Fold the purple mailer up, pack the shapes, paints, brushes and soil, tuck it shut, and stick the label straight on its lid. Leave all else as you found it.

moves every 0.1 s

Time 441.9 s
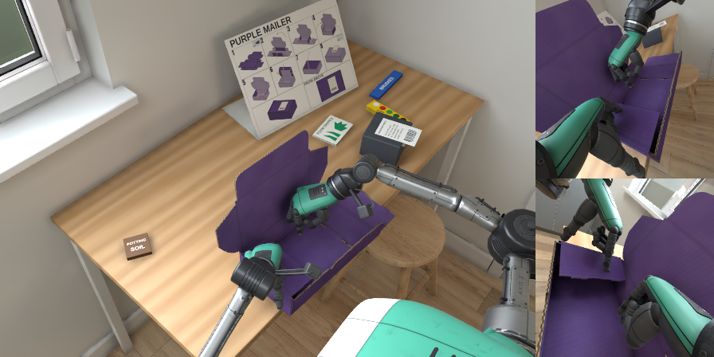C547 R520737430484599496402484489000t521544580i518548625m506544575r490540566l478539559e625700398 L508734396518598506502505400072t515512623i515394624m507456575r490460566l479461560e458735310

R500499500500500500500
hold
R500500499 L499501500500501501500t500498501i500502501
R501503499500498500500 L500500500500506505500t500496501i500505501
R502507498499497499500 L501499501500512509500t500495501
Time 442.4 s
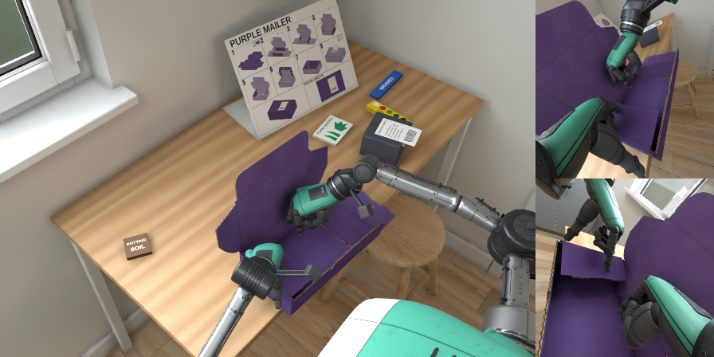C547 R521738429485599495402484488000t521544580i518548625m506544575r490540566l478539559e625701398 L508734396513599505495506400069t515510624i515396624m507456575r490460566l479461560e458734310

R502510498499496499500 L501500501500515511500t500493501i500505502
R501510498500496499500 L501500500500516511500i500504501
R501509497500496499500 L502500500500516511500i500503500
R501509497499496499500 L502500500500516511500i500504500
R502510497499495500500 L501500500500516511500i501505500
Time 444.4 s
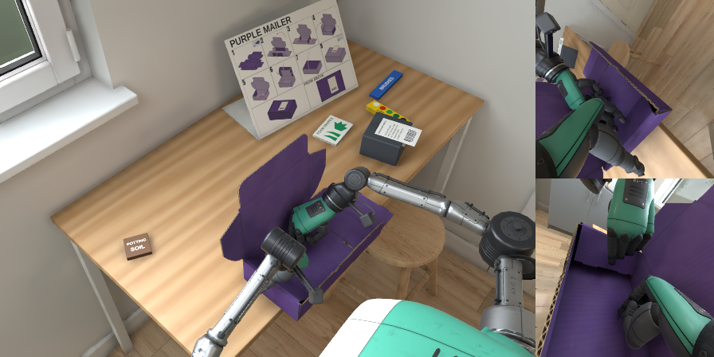C547 R522749426489599491406487469000t521544580i517547624m506544575r490540566l477539559e621704399 L507740398454589504432468434054t515508624i515423625m507456575r490460566l479461560e464720321

L499509501497500503500i500505500
L499509500497500502500i501502500
L499508499498500502500t500492502i501507499m500500499r500500499l500500499
L498508499498500502500m500500497r500500498l500500498
L498506499t500492501i501506499e499498500
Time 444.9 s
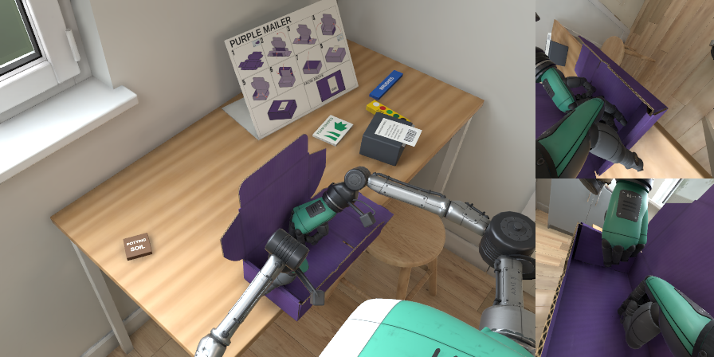C547 R522750426489599491406487469000t521544580i517547624m506544575r490540566l477539559e621704399 L507744398451587500433463435043t515502626i515430625m507456573r490460565l479461559e465720321

Lm500500497r500499498l500499498
Ri499503501l501500500 L499502499t500497500i501503500
Lt500498500i501503500
L498501499i500503500r500500499
L498501499t500498500i500503500
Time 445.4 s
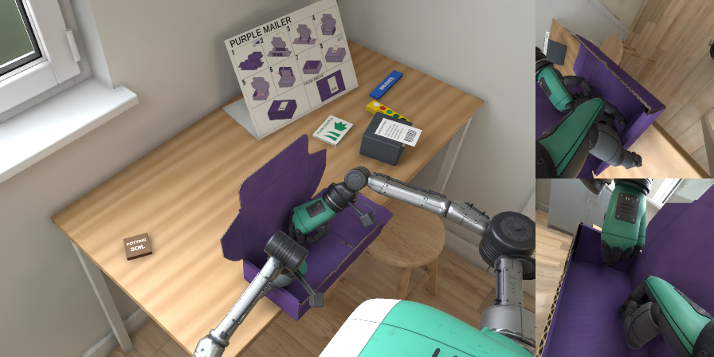C547 R522749426489599491406487469000t521545580i517547624m506544575r490540566l478539559e621704399 L506745398451587500434463435038t515497626i516432625m507457571r490459563l479460557e464720321

hold
L499501499i500504499
L498501499t500499499
Rl499501501 L498502499
Lt500499500
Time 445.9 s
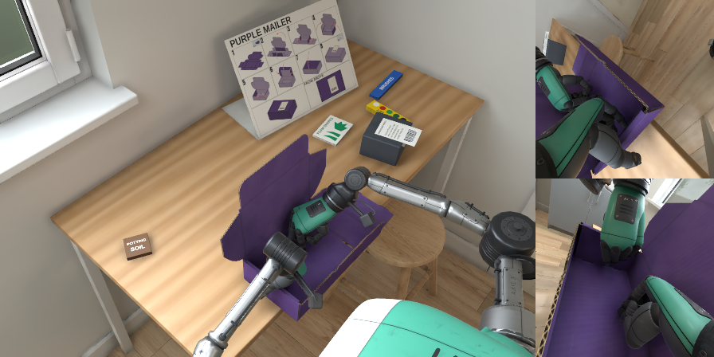C547 R522749426489599491406487469000t521545580i517548625m506544575r490540566l478539560e621704399 L506745397451587500433463435035t515495625i515433624m507457571r490459563l479460557e464721320

L498501499t500498500i501505500
Ri499503501 Li501506500
L497502499t500498500
L497503499i501506499
Rl500499500 L497503499
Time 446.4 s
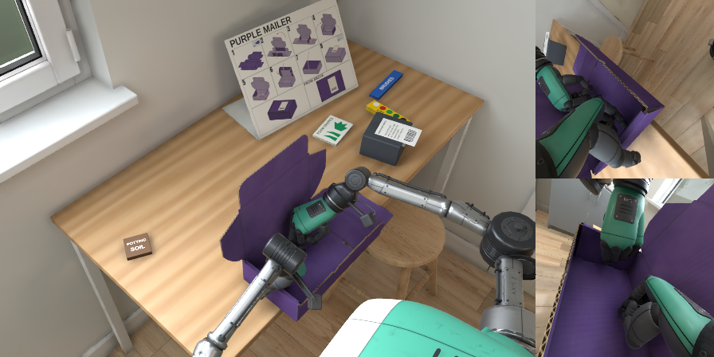C547 R523749426489599491406487469000t521545580i517549625m506544575r490540566l477539560e621704399 L506745397451587501433463435033t516493625i515434625m507457571r490459563l479460557e463721320

L497503499
hold
Ri500501500
hold
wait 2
Ri500499500
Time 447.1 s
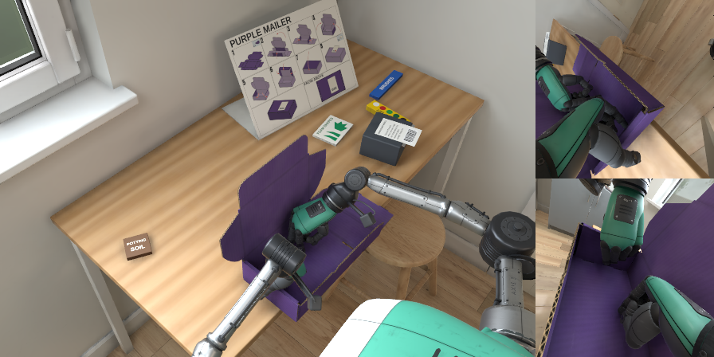C547 R522749426489599490406487469000t521545580i517549625m506544575r490540566l477539560e621704399 L506745397451587501433463435033t516493625i515434625m507457571r490459563l479460557e463721320

hold
Ri500498499
Ri499500500
hold
Ri500501500
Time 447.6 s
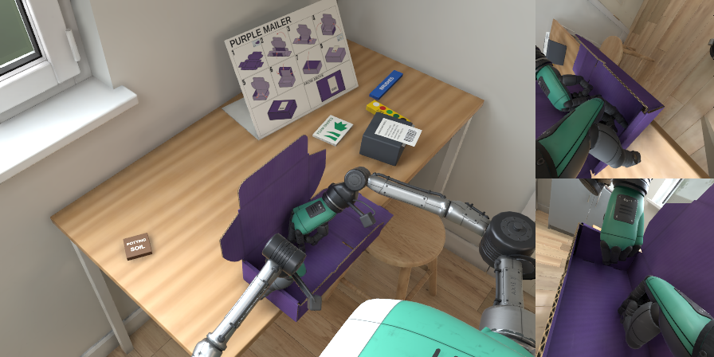C547 R522749426489599490406487469000t521545580i517549625m506544575r490540566l477539560e621704399 L506745397451587501433463435033t516493625i515434625m507457571r490459563l479460557e463721320

Ri500499500
hold
Ri500501500
Ri500499500
hold
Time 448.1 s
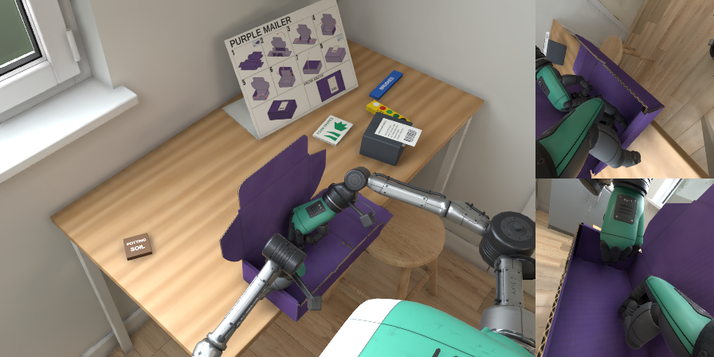C547 R522749426489599490406487469000t521545580i517549625m506544575r490540566l477539560e621704399 L506745397451587501433463435033t516493625i515434625m507457571r490459563l479460557e463721320

hold
Ri500498499
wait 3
Ri500497499
Rl500500499
Ri500496499
Ri500497499
hold
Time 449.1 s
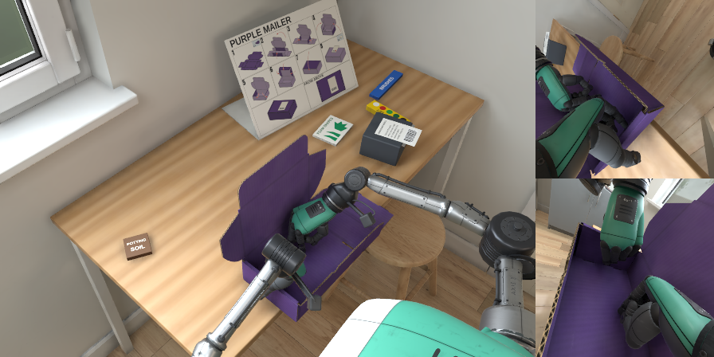C547 R522750426489599490406487469000t521545580i517548625m506544575r490540566l478538559e621704399 L506745397451587501433463435033t516493625i515434625m507457571r490459563l479460557e463721320

Ri500498499
Ri500500499
Ri500499499
Rl500500501
hold
hold
hold
Rl500501500
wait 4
Ri499500500
hold
hold
Ri500501500
hold
Ri500502501l500499500
Ri500501500
hold
Ri499501500
Ri499503501 Li501504499
L498501499t500498500i500498500m499500501r500500501
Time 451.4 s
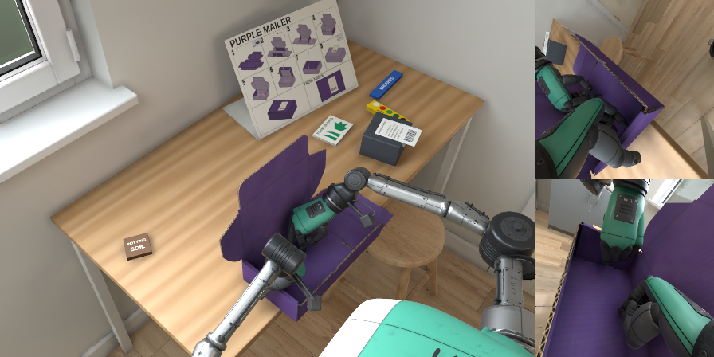C547 R522750426489599491406487469000t521544580i517548625m506544575r490540566l478538560e621704399 L506745397451587501433463435033t516493625i515434625m507457571r490459563l479460557e463721320

Lt500496499i500489500m499500502r500500502l500500501
Ri500501500 L498501499t500496499i500485501l500501503
L498500500500500500500i500486500m500500502r500500502
L499499500501500499500i500490500m500500502r500500502l500500501
Lt500495500i500499500
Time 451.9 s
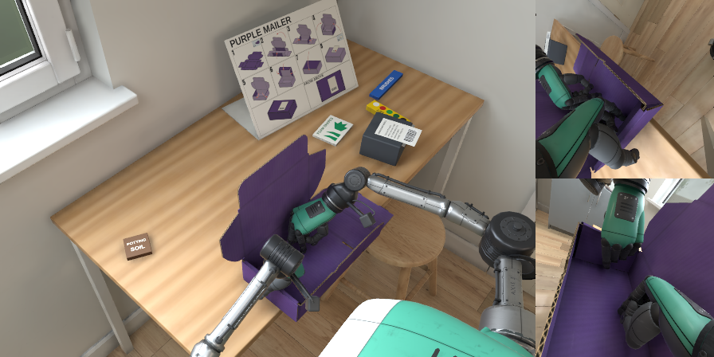C547 R522750426489599491406487469000t521544580i517547624m506544575r490540566l478538560e621704399 L505745396452588501433464435037t516489625i515416625m506457574r490460566l478461560e462721319

L500501501t499494500i500501500
Li500501500l501500500
L500501501499500501500t500496500
L500501501t500497500
L501502501t500497500
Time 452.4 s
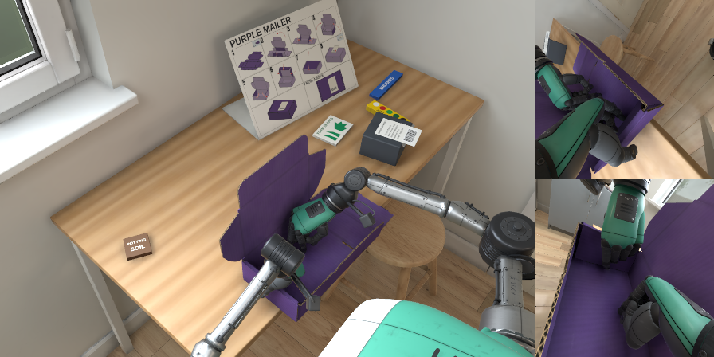C547 R522750426489599491406487469000t521544580i517547624m506544575r490540566l478538560e621704399 L505745396451587500433463435030t515481625i515417625m506457574r490460566l479461559e463721320

Lt500497500
Lt500496500
L500501501
Ri499503501 Lt500499499i500503500
L500502501499500501500t501487497i501516499m500500498r500500498l500500499
Lt502476493i503528495m500500497r500500497l500500497
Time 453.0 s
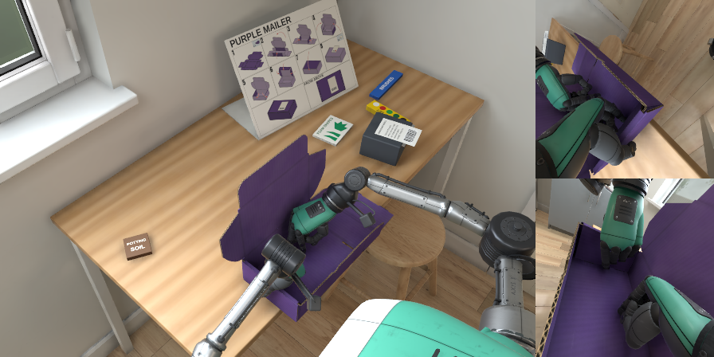C547 R522750426489599491406487469000t521544580i517548625m506544575r490540566l478538560e621704399 L505746396451587500434462435019t515474623i515424625m506457573r490460565l479461559e463721320

Lt503471490i504531492
Ri499503500 Lt502475491i502521494m500500497r500500497l501500497
Lt502471490i502524493m500500497r500500497
Lt502471489m500500497l501499498
Lt503469488i504521493m500500497r500500497l500500498
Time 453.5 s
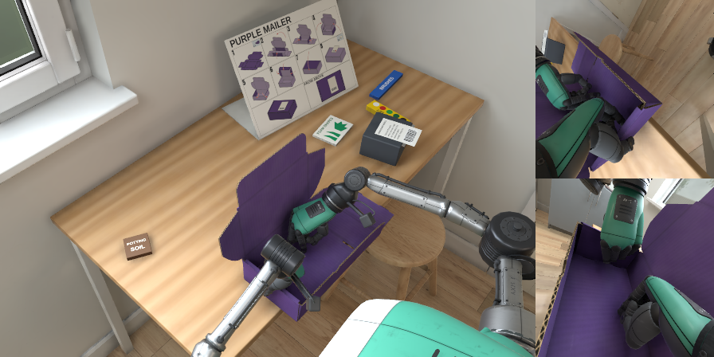C547 R522750426489599491406487469000t521544580i517546624m506544575r490540566l478538560e621704399 L505746396451587500434462435005t516467622i516438623m506457568r490460561l479460555e463721320

Lm500500497l500500498
Ri499504501 Li503516494m500500497r500500497l500500498
Ri499506501 Lt502473488i501515494m500500497l500499498
Ri499506502 Lm500499498r499499498
Ri498507502 L501502501l500499499
Ri498508502 Lt503472487m500499498l500499499
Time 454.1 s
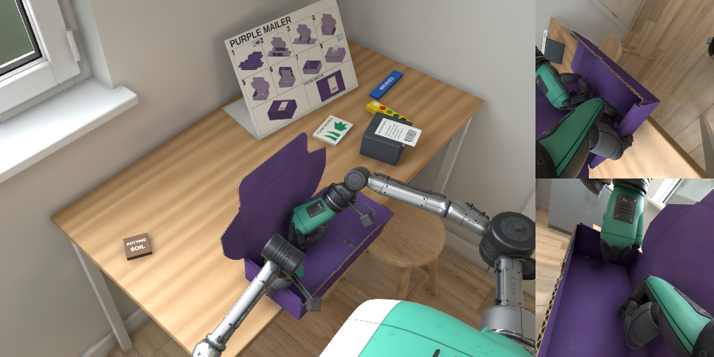C547 R523750426489599491406487469000t521544580i517546624m506544575r490540566l478538560e621704399 L505745396450587500434462435000t516463622i516443622m506455564r490459557l478459552e463721320

Ri498508502 Lr500499499
Ri498509502
Lr500498499
Ri498510502
hold
Ri498511502
Ri498512502 L500501501
hold
Ri497513503
hold
Ri497514503 L500501501
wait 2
Ri497514503
Ri497515503 Lt502477490i502513495
Lt501490496i501506498
L501502502t500501500i500499500
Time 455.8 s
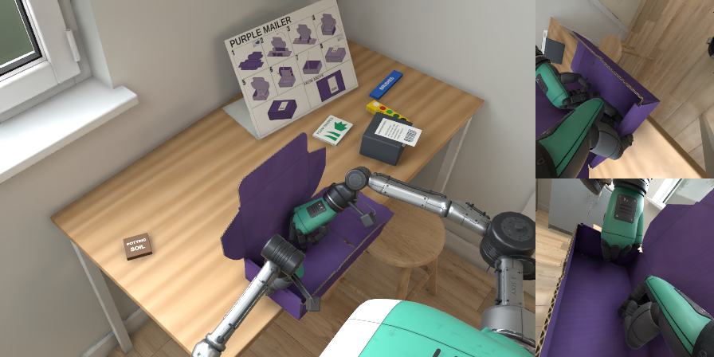C547 R523750426490599491406487469000t521544580i517548625m506544575r490540566l478538560e621704399 L505745396450587500434462435000t516463622i516442623m506455563r490457556l478458551e463721319

Lt500501500
L500501501500500499500i500499500
L499495500504500496500
L498487500509500491500
L498485499512500488500m500500501
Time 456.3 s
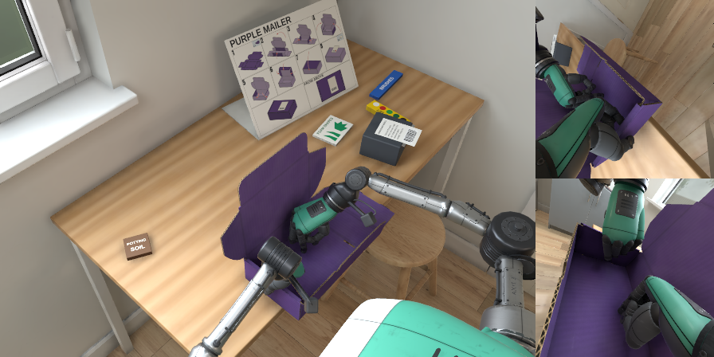C547 R523750426489599491406487469000t521544580i517549625m506544575r490540566l478538560e621704399 L505743396456590505432470433003t516466623i516441623m506455562r490457556l478458551e461723317

L497489498512500487500t500497499i500501500
L497494498512500488500t500497499i500502500
L498496498512500488500t500497499i500503500
L499498499508500492500
Lt499497499
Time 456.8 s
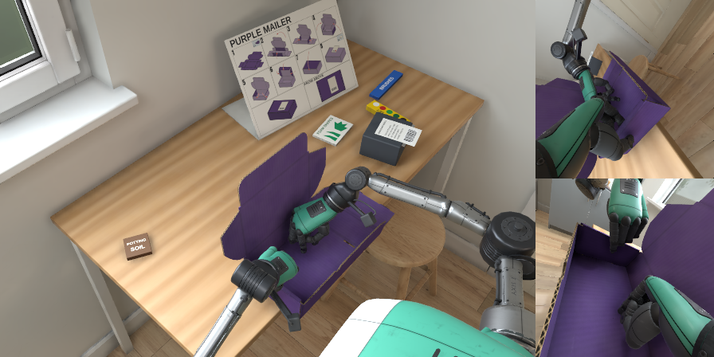C547 R523750426489599491406487469000t521544580i517549625m506544575r490540566l478538560e621704399 L505739396475594524428499430001t516465623i516442623m506455563r490457556l478458551e454731307

L499500501500500499500i500502499
Li500502499
Lt499502501i499494502m500501509r500502507l500502506
L500504501t499500500i499497501m500501511r500503509l501502508
L500510501t499495499i500502500m500501506r500501505l501501505
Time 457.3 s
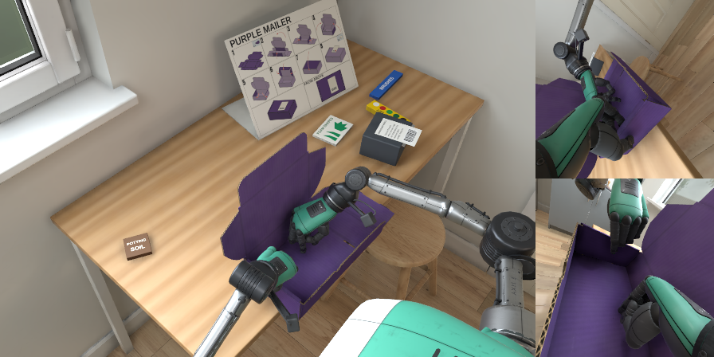C547 R523750426489599491406487469000t521545580i517550625m506544575r490540566l478538560e621704399 L505740396476594525429500430004t516466623i516438624m506457570r490459562l478460556e454731307

L500513501t500492498i501508498m500500498r500499498l500499498
L499513500t501492498r500500497l500500498
R499501501500500500500 L499500501500500500500t501492498i501505499m500500497r500500497l500500498
Lt501491498i500503499m500500498r500499497l501499498
Li501504499m500500497r500499497l501499498
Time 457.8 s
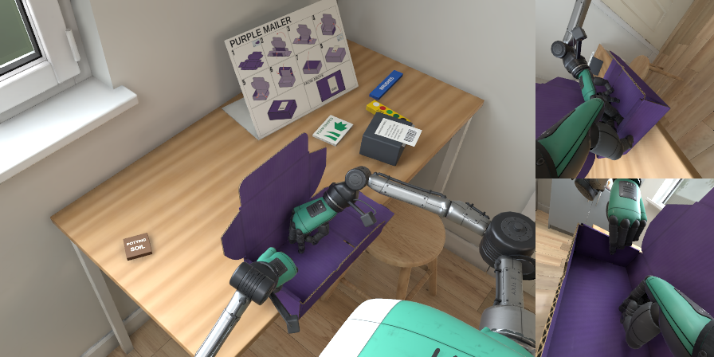C547 R523749426489599491406487469000t521545580i516554626m506544575r490540566l478538560e621704399 L504741396476594525429500430000t515465623i516443624m506456567r490459560l478460555e454732307

Ri498509501 Li501505499m500500497r500499497l500499498
Lt501492498m500499497l500500498
Lt500493498
R500504500 L501503500t501492498r499499499l500499498
R501510499499500499500i499506500 L501509500499500500500t501491498i501506498l500499499
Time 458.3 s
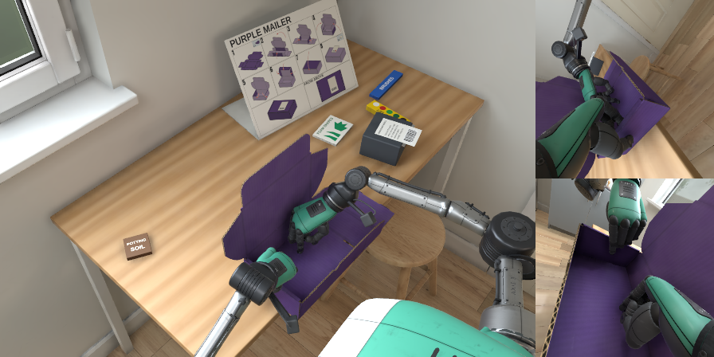C547 R523749426489599491406487469000t521545580i516557627m506544575r490540566l478538560e622704399 L504741396476594525429501430000t515464623i517444624m506455563r490458557l478459551e454732306

R501513499i499505500 L501514501
Ri499503500 L501515501t502491498i501507498
R500513499i500501500 Lt502490497i500506498
Ri500501500 Li500505498
Ri500500499
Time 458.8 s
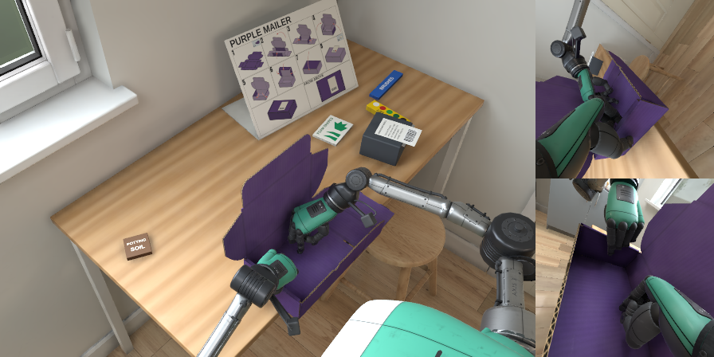C547 R522750426488599491406485469000t521545580i516556627m506544575r490540566l478538560e621705399 L505742396476594525429501430001t514465624i516445624m506454560r489457556l478458551e455733306

Ri500499499l500501500
hold
Ri500498499
R502513500i500497499
R502514500 L499512501
Ri501496498
R502515500e497497499 L499513501e501500494
Ri501495498l499500501e496493499 Le503497491
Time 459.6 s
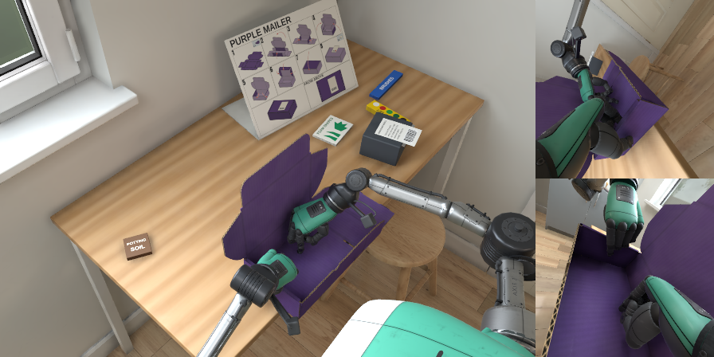C547 R522750426487599490406485470000t521545580i516554626m506544575r490540566l478539559e622704399 L505742396476594525429501430001t514465624i516445623m506454560r489457556l478458551e455732306

Ri501494498e496491498 Le504495489
Re495490498 L499513501499500499500e504494488
Ri501493497e494489497 Le504491488
R503516500e494487497 Le505489487
Re493486496 Le507487486
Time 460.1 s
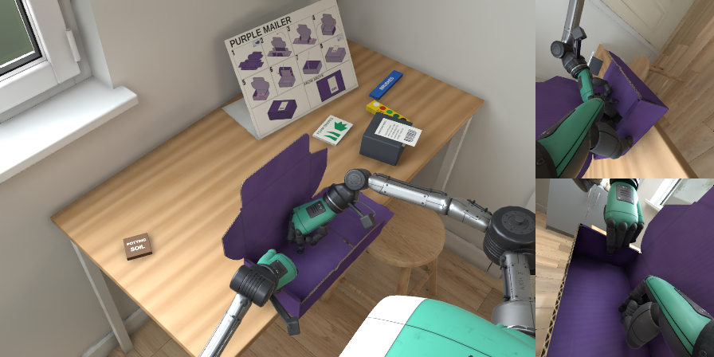C547 R522750426487599491406485469000t521545580i516552626m506544575r490540566l478539560e620698397 L505742396476594525429501430001t514465624i516445623m506454560r489457556l478458551e457726301

Ri501493497e491486495 Le508486486
Re490486495 Le508485486
Re490486495 Le508485487
Re490488494 Le509485488
Re489489494 Le509484489
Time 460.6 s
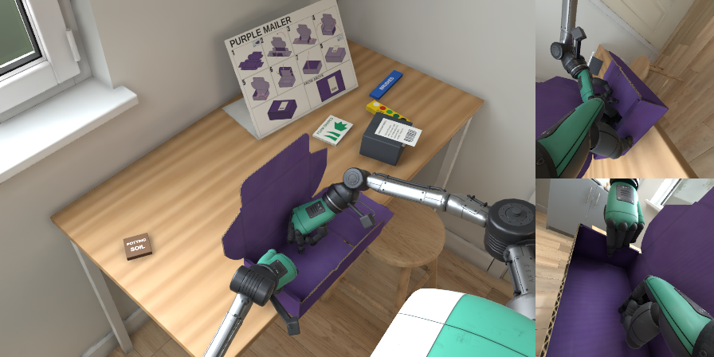C547 R522750426488599490406485469000t521545580i517550625m506544575r490540566l478539560e616689394 L505742396476594525429501430001t514465624i516445623m506454561r489457556l478458551e461716296

R504515501e488489493 Le509484490
Re488490493 Le510485491
Re487491493 Le510485491
Re487491492 L498512501e510484492
Ri501496498e486492491 Le511484493
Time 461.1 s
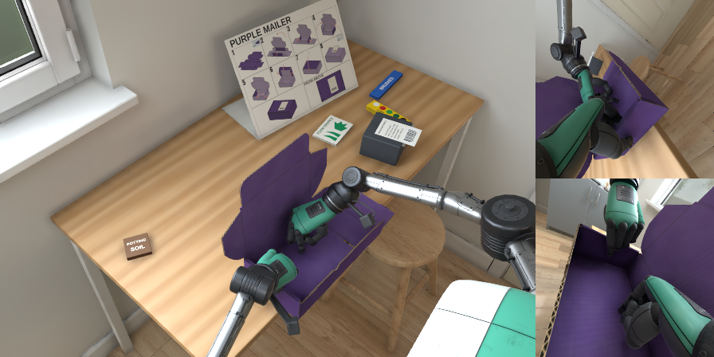C547 R522750425488599490406485469000t521545580i517550625m506544575r490540566l478539560e610682391 L505742396476594525429501430001t514465624i516445623m506454560r489457556l478458551e466705292

R504514501e485493491 Le511485494
Ri501497498e487495492 Le509488495
Re489497493 Le507491496
R504513502e490498494 L498511501e506493497
Ri500498499e492499495 Le506495498
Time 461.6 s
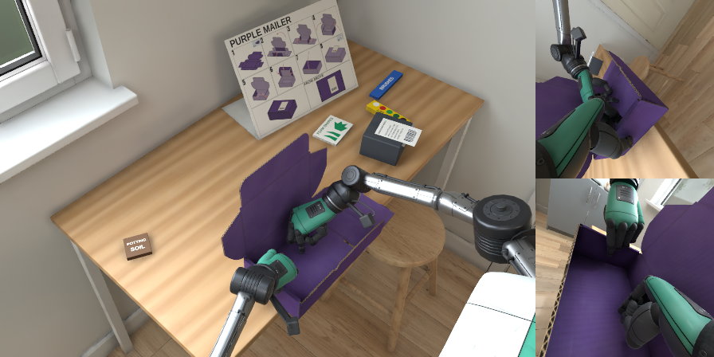C547 R522750426488599490406485469000t521545580i517549625m506544575r490540566l478539560e605677387 L505742396476594525428501430001t514465624i516445623m506454560r489457556l478458551e470698290

hold
Re496502497 Le503500499
Ri500499499
hold
R504513502500500497500
